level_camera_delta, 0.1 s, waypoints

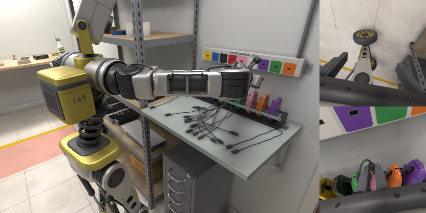R 455 321 876, 68 51 53, 62 0 -79, 12. L -459 885 1010, 9 92 -38, 80 16 58, 110. Base. Camera 1408, -1 43 90, 100 3 0

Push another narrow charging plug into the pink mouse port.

R499500500499500500488 L500500500499501500500 B499500500
